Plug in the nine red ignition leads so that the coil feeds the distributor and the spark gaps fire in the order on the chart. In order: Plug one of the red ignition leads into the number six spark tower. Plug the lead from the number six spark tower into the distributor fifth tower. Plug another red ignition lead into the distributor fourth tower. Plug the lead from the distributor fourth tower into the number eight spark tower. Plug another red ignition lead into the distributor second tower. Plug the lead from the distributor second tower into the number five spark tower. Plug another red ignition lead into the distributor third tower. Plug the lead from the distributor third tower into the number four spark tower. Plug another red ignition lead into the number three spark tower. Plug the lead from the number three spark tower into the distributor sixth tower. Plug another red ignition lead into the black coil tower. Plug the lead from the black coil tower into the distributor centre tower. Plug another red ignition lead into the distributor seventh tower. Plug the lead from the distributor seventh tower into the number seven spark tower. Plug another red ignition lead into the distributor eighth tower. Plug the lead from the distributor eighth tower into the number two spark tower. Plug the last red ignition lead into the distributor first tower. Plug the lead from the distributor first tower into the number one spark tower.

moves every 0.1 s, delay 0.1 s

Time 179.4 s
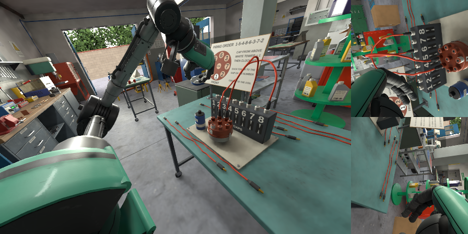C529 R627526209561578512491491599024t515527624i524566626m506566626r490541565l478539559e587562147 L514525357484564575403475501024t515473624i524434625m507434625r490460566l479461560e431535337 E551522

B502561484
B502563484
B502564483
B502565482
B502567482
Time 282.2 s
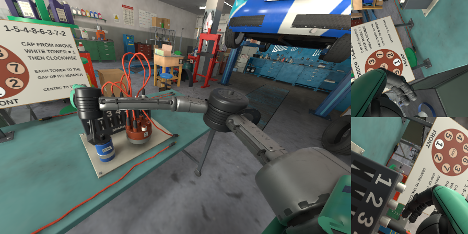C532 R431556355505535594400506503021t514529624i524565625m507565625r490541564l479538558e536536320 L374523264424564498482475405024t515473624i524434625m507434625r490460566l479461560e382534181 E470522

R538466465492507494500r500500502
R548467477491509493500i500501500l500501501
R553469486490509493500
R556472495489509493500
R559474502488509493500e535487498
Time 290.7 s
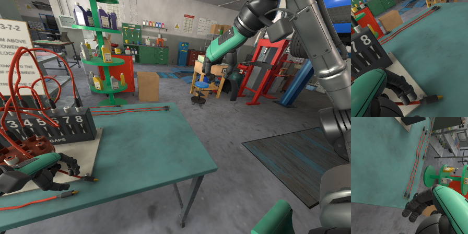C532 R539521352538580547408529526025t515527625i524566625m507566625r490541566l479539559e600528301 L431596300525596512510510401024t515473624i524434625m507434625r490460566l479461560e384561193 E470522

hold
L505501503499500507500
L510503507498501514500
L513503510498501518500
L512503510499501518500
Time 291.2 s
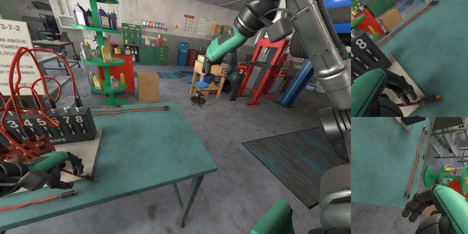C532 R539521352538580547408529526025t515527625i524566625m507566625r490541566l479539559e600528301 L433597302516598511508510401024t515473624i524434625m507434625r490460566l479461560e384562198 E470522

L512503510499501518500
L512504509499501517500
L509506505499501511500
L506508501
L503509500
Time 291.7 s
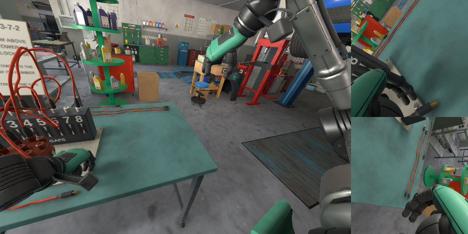C533 R539521352538580547408529526025t515527625i524566625m507566625r490541566l479539559e600528301 L437600306487599509503509400024t515473624i524434625m507434625r490460566l479461560e388566213 E470522

L502509500
L501508500
L501506500
L500503500
L500502499m500499501
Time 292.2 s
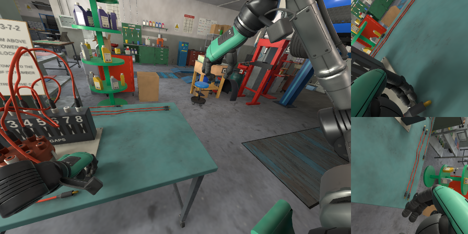C532 R539521352538580547408529526025t515527625i524566625m507566625r490541566l479539559e600528301 L438603306487599509503510401024t515473624i524434625m506434624r490460566l479461560e389568213 E470522

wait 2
L499503499t500497500i500502500m500501501
L499503498t500496500i500504500m500503501
hold
Lt500494499m500502500
L499504498t501487496i499505498m500506498r500500497l500500497
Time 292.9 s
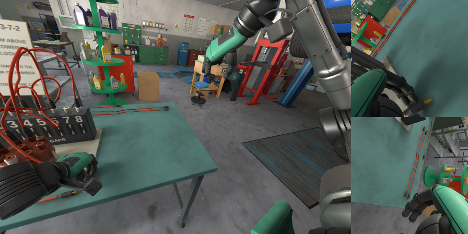C532 R539521352538580547408529526025t515527625i524566625m507566625r490541566l479539559e600528301 L438603306487599510503510401019t515470624i524437625m506435625r490460566l479461560e389568213 E470522

Lt502480493i498509497m499510496
Lt502478491i498512496m499512496r500500497l501500497
Lt503481492m500508497r500500497l501499498
Lt503480492i498512496m500507498r500500497l501499498
Lr500500497l500500498
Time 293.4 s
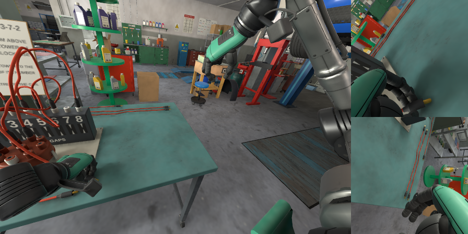C532 R539521352538580547408529526025t515527625i524566625m507566625r490541566l479539559e600528301 L438604306487599509503510401009t515463623i524439625m506440623r490460562l479460556e389568212 E470522

Lr500500497l500500498
Ll500500498
L500501500
L500500500t502480492r500499498l500499498
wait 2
Lr499499499l500499499
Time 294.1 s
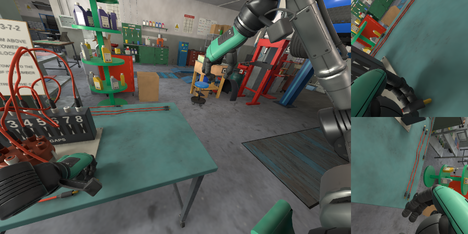C532 R539521352538580547408529526025t515527625i524566625m507566625r490541566l479539559e600528301 L438604306487599509503509401009t515463623i523439625m506440624r490460558l479459552e389568212 E470522

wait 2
L500486500500501501500r500498499e497491503
L500470501501503503500
L500451503503506507500
L499439505504510511500
L496433507507513515500
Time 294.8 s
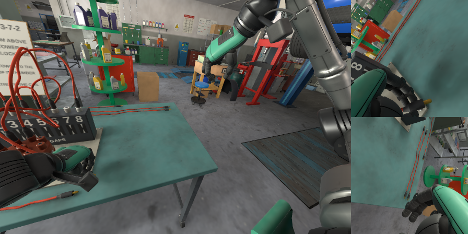C532 R539521352538580547408529526025t515527625i524566625m507566625r490541566l479539559e600528301 L438596306484598510500510401009t515463623i523439625m506440624r490457556l478458551e388564215 E470522

L493435507509514518500e495470508
L489442506510514521500
L485450505510513522500
L479463506510512523500
L473475506510511524500
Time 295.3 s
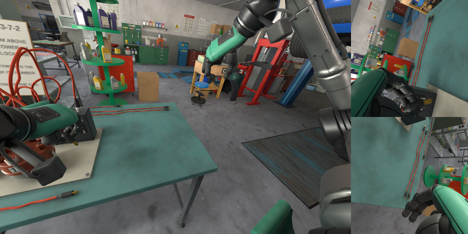C532 R539521352538580547408529526025t515527625i524566625m507566625r490541566l479539559e600528301 L432560311456583534469521407009t515463623i523439625m506440624r490457556l478458551e385550217 E470522

L464492507509510525500
L456507508508509526500
L450521510508508526500
L450528512507508525500
L461528512506508519500
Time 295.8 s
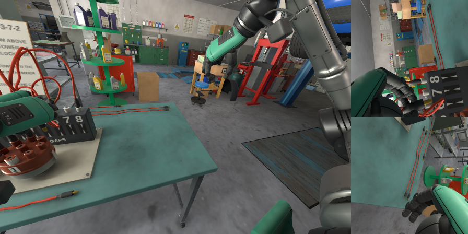C532 R539521352538580547408529526025t515527625i524566625m507566625r490541566l479539559e600528301 L411556316433550555444515418009t515463623i523439625m506440624r490457556l478458551e381549202 E470522

L476523510504507512500
L490513505502504506500
hold
L500500500
L500500500500500500500
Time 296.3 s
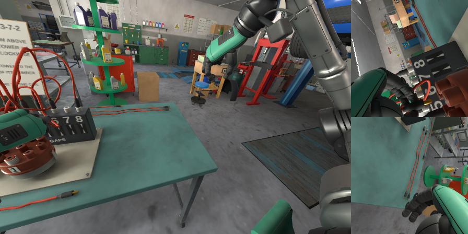C532 R539521352538580547408529526025t515527625i524566625m507566625r490541566l479539559e600528301 L400565321430532564435508425009t515463623i523439625m506440624r490457556l478458551e382552195 E470522

hold
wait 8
L501503501499500497500
L502506501499500494500
L502506501
L501504500
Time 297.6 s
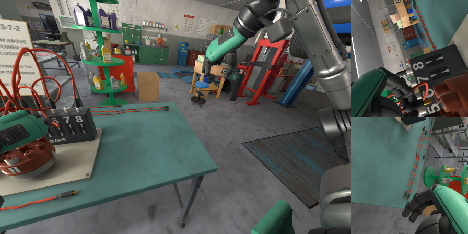C532 R539521352538580547408529526025t515527625i524566625m507566625r490541566l479539559e600528301 L400567321432536564435510425009t515463623i523439625m506440624r490457556l478458551e382553195 E470522

L500503500
L500504500e499497499
L500505500e500498500
L500504500
L500503499
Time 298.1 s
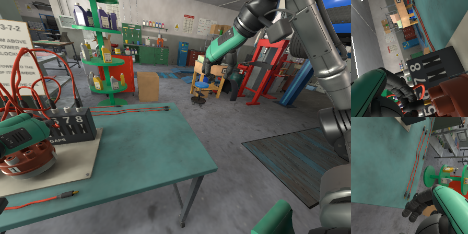C532 R539521352538580547408529526025t515527625i524566625m507566625r490541566l479539559e600528301 L400570321432536564435510425009t514463623i523439625m506439624r490457556l478458551e382553195 E470522

hold
hold
hold
L499503500499500498500t505472487i498517493m500512495
L499506500500500497500t505470485i498519492m500513494
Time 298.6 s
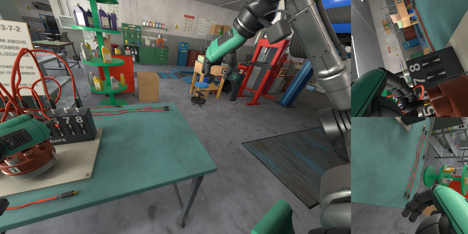C532 R539521352538580547408529526025t515527625i524566625m507566625r490541566l479539559e600528301 L400570321432536564435511425009t514463623i523439625m506439624r490457556l478458551e382553195 E470522

L498508500500500496500t506468484i497520492m499514494
L498510499500500494500m499515494
L497510499499500494500
L497512499499500494500
L497513500499500494500
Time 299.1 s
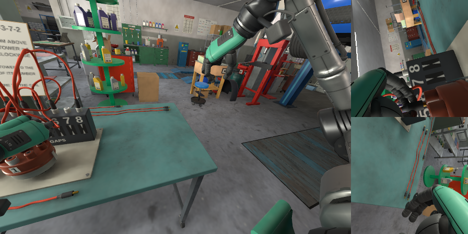C532 R538521352538580547408529526025t515527625i524566625m507566625r490541566l479539559e600528301 L400572321435540565436516425007t512462623i522440625m506440624r490457556l478458551e382554195 E470522

L496514500499500494500
hold
L497510499t511469484m499516492
L498510499498499499500
hold
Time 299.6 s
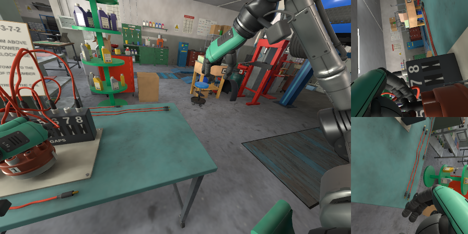C532 R538521352538580547408529526025t515527625i524566625m507566625r490541566l479539559e600528301 L400573321438544565437521426007t511461622i522440625m505439625r490457556l478458551e382555194 E470522

hold
L499507500498500503500
L500504500498500507500
L501501500498500510500
L502499500498499510500
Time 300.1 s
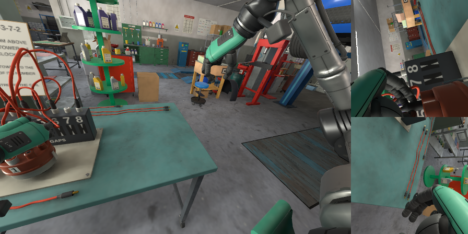C532 R539521352538580547408529526025t515527625i524566625m507566625r490541566l479539559e600528301 L400573321436541565436518425007t512462623i522440625m505440625r490457556l478458551e382555194 E470522

hold
L501499499499500502500
hold
hold
hold
L500498500
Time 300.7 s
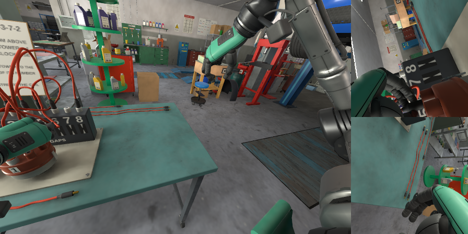C532 R539521352538580547408529526025t515527625i524566625m507566625r490541566l479539559e600528301 L400573321432537564435511425007t514463623i522440625m505441624r490457556l478458551e382554195 E470522

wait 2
E501500
Lt508468484i498520491m500513493 E516500
E543500
E578500
E609500
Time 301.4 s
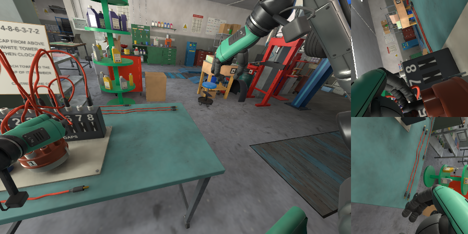C533 R546521349541580545410529531025t515527625i524566625m507566625r490541566l479539559e604528295 L406572327436537567431510429007t514463623i522440625m504442624r490457556l478458551e380554202 E473522

E632500
E643500
E639500
L500499499 E622500
L500499499501500500500 E593500
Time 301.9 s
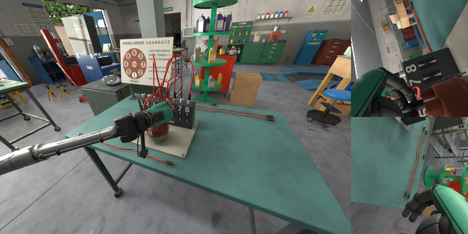C534 R610521297560580511446529579025t515527625i524566625m507566625r490541566l479539559e624528218 L484572363489537592402510484007t515463623i522440625m504442624r490457556l478458551e389554278 E511522

E556500
hold
hold
hold
hold
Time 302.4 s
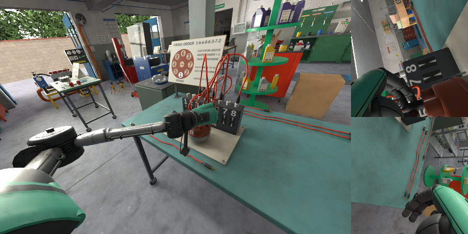C532 R626521258560580492474529592025t515527625i524566625m507566625r490541566l479539559e615528179 L528572360519536591402510516007t515463623i522440625m504442624r490457556l478458551e411554310 E530522

hold
Lt506468484m501512493
Lt505475489i499516494m501509495
Lt502491497i500505498m500503498
Lt500501500i499500500m499500500
Lt500501500i499499500m499499500
Lt500501500i499498500m500498500
Lt500502500i500498500m500498500
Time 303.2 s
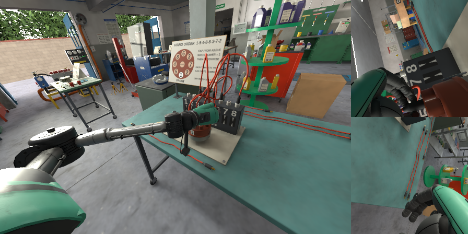C532 R626521258560580492474529592025t515527625i524566625m507566625r490541566l479539559e615528179 L528572360519536591402511516012t515466624i522437625m504439625r490457556l478458551e411554310 E530522

Li499497500m500497500
Lt500502500i500498500
L499499498t500504500i500499500r500501502l500501501
L497495487499499500500i501501500m501499500r500502506l500500503
L497489476497498499500i501501500m502499500r500501505l500501504
L505484468490495496500t501501501r500501503l501502506
L514482467483492493500t501502501i501498501m501497501r500502504
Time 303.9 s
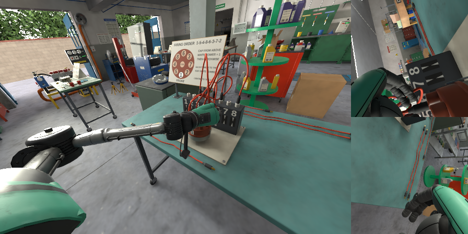C532 R626521258560580492474529592025t515527625i524566625m507566625r490541566l479539559e615528179 L527570355518538591402511515019t514470624i523436625m505437625r490459560l478459554e410554310 E530522

L522485474479489491500l500501502e534502517
L526489485478487490500t500502500r500501503l500500502
L527492491478487490500r500500502
L526493492479487490500
L520494494483489492500r500499501
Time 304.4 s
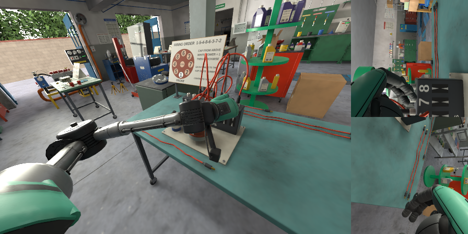C532 R626521258560580492474529592025t515527625i524566625m507566625r490541566l479539559e615528179 L537564343510566574404527489024t515473624i524434626m506434626r490461565l478461559e427555317 E530522

L513496496489493494500
L506498498495497497500
hold
hold
hold
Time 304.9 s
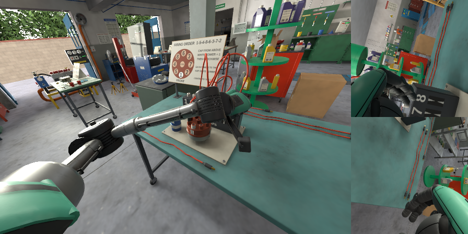C532 R626521258560580492474529592025t515527625i524566625m507566625r490541566l479539559e615528179 L544563341509578562409532473024t515473624i524434626m506434626r490460566l478461559e437557319 E530522

B500499500
B502494498
B504485495
B507475492
B510464489
B513455486
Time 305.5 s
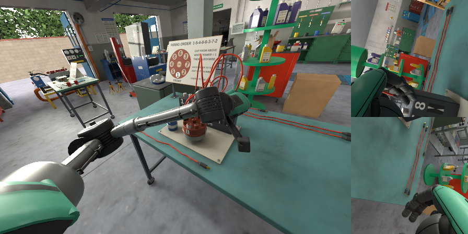C533 R626520258560579492474529592025t515527625i524566625m507566625r490541566l479539559e616528179 L544563341509578562409532473024t515473624i524434626m506434626r490460566l478461559e438557318 E530522

B515447484
B516441482
B517437481
B518435480
B518434480
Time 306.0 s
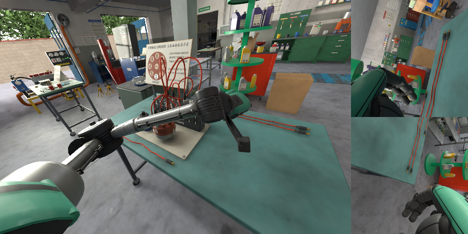C532 R626521258560579492474529592025t515527625i524566625m507566625r490541566l479539559e615528179 L544563341509578562409532473024t515473624i524434626m506434626r490460566l478461559e437557319 E530522

B518435480
B517439481
B515444482
B513451485
B511460488
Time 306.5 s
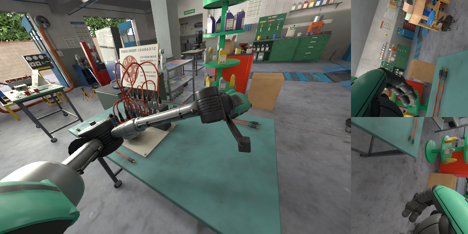C532 R626521258560580492474529592025t515527625i524566625m507566625r490541566l479539559e614528179 L544563341508578562409532473024t515473624i524434626m506434626r490460566l478461559e436557319 E530522

B509469491
B506480494
B503491497
hold
hold
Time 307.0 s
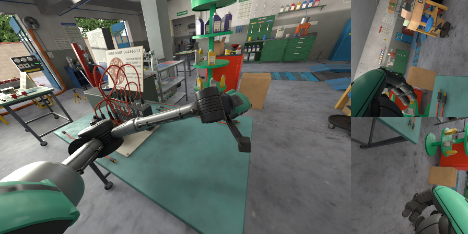C532 R626521258560580492474529592025t515527625i524566625m507566625r490541566l479539559e614528179 L544563341508578562409531473024t515473624i524434626m506434626r490460566l478461559e436557319 E530522

hold
hold
hold
hold
hold
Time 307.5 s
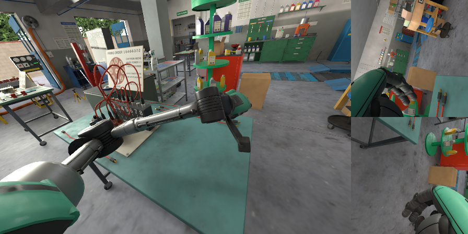C532 R626521258560580492474529592025t515527625i524566625m507566625r490541566l479539559e615528179 L544563341509578562409532473024t515473624i524434626m506434626r490460566l478461559e436557319 E530522

hold
hold
hold
L500487500499499499500
L501477504496498497500
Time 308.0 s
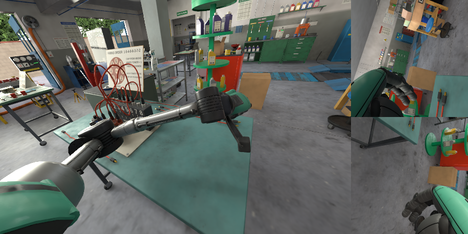C532 R626521258560580492474529592025t515527625i524566625m507566625r490541566l479539559e615528179 L544563341509578562409532473024t515473624i524434626m506434626r490460566l478461559e437557319 E530522

L506482521489495495500
L511496540483491493500
L514512552480488492500
L515524554480488491500
L513532551481488491500e519508499
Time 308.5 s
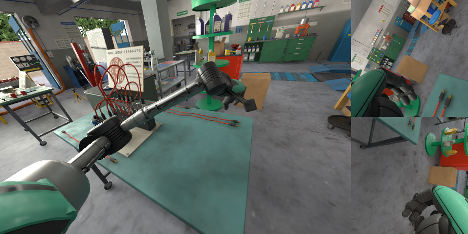C532 R626521258560580492474529592025t515527625i524566625m507566625r490541566l479539559e615528179 L549561357510590541418531452024t515473624i524434626m506434626r490460566l478461559e444556320 E530522

L512536548482487490500e520508498
L511540546483487490500e522509496
L511545542482487490500e525510495
L511550535482487490500
L511551528482487491500
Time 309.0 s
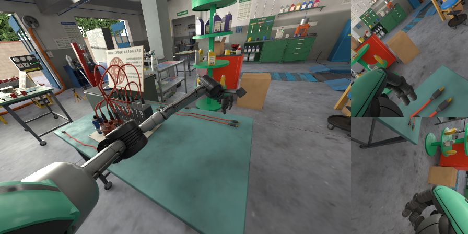C532 R626521258560580492474529592025t515527625i524566625m507566625r490541566l479539559e615528179 L556582380519597511437521425024t515473624i524434626m506434626r490460566l478461559e456560318 E530522

L509540516486490493500
L507528505490494496500
L503514500495497498500
hold
hold
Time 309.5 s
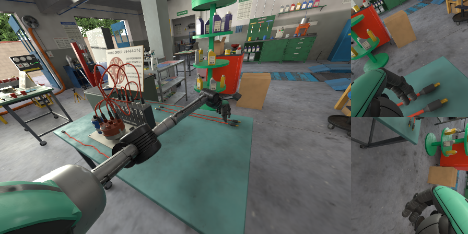C532 R626521258560580492474529592025t515527625i524566625m507566625r490541566l479539559e615528179 L560597385527596494448510415024t515473624i524434626m506434626r490460566l478461559e466563315 E530522

L500500500
L502501499
L513505496500502500500
L522509493501504500500
L519510493
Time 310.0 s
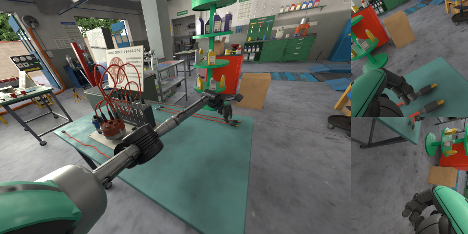C532 R626521258560580492474529592025t515527625i524566625m507566625r490541566l479539559e615528179 L563599384527596494447510416024t515473624i524434626m506434626r490460566l478461559e468563315 E530522

L509510496
L503510498
L501509499
L500508499
L500506500
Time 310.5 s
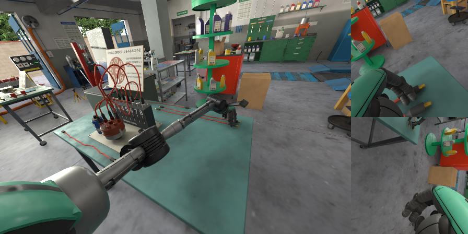C532 R626521258560580492474529592025t515527625i524566625m507566625r490541566l479539559e615528179 L567604382527596494445510417024t515473624i524434626m506434626r490460566l478461559e473564313 E530522

hold
hold
hold
Lt500498500i500504500m500503500
Lt500495500i500506500m500506500
Li500507499
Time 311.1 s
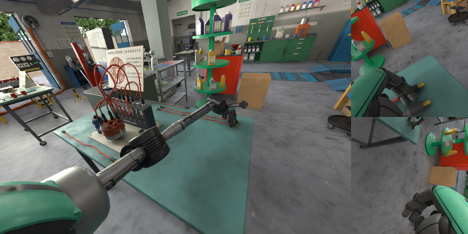C532 R626521258560580492474529592025t515527625i524566625m507566625r490541566l479539559e615528179 L567605382527596494445511417022t515472624i524436626m506435626r490460566l478461559e473564313 E530522

Lt500496500i500507499m500506499
Lt500496500i500506500m500506500
Lt500501500i500501500m500505500
L500502500t500496499i499502499m500501499
Lt501486495i498506497m500505496r500500498l501500498
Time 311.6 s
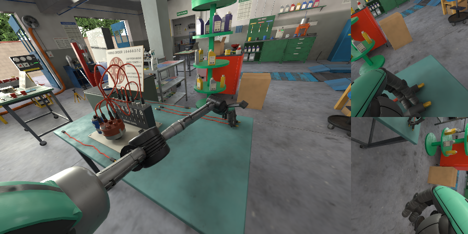C532 R626521258560580492474529592025t515527625i524566625m507566625r490541566l479539559e615528179 L567605382527596495445511417012t516469625i524442626m506442626r490460566l478461559e473564313 E530522

Lt502476492i498511496m499509495r500500497
L500503500t502475490i498512495m499511494l501500497
Lt502476491r500500497
Li498512495r500500497l500500498
Lm500511495l500500498
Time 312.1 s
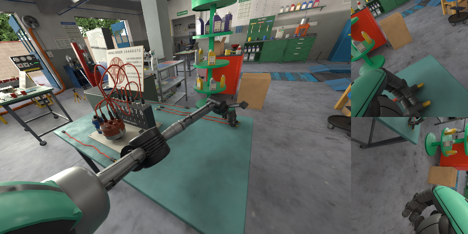C532 R626521258560580492474529592025t515527625i524566625m507566625r490541566l479539559e615528180 L568605382527596495445511417009t515466624i523443625m506442625r490460562l479460556e474564313 E530522

Lr500500497l500500498
hold
Lr500499497l500499498
hold
L500498500
L500488499500501500500r499499499l500499498
L503476495500503499500t502480492i498510496m499510495r499499499
L515467479498506497500t501484495i498508497m499509496
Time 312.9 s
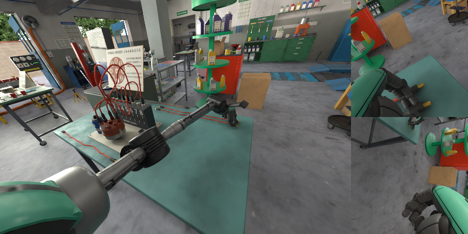C532 R626521258560580492474529592025t515527625i524566625m507566625r490541566l479539559e615528179 L567603382527596494445511417008t515466624i524443625m506442625r490459557l478459552e473564313 E530522

L527466460497510496500r500499499
L534470448496512496500
L533475445496512496500t502481493i498509497r500499499
L530477442496513495500t502479492i498510496m500511495e505502497
L526478441496514495500t502477491i498512496m500512494
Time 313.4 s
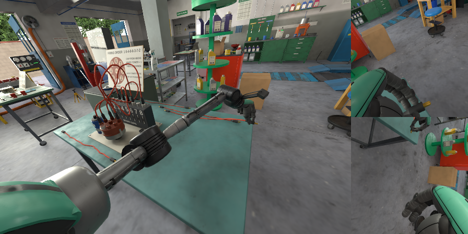C532 R626521258560580492474529592025t515527625i524566625m507566625r490541566l479539559e615528179 L580587361532594485433511427009t515466624i523443625m505442625r490458556l478459551e475563312 E530522

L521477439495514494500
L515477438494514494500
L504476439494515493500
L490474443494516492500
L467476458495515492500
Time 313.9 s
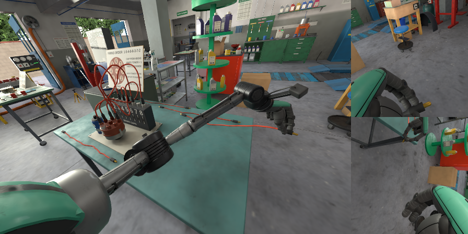C532 R626521258560580492474529592025t515527625i524566625m507566625r490541566l479539559e615528179 L590575328536588469417514445008t515466624i524444625m506442625r490457556l478459551e475567311 E530522

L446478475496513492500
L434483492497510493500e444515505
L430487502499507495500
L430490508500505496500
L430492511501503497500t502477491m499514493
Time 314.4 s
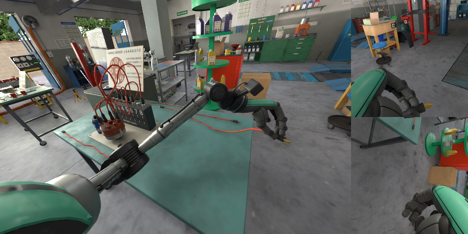C532 R626521258560580492474529592025t515527625i524566625m507566625r490541566l479539559e615528179 L563564316540581458411524461005t516464623i523447624m506442625r490457556l478459551e452576312 E530522

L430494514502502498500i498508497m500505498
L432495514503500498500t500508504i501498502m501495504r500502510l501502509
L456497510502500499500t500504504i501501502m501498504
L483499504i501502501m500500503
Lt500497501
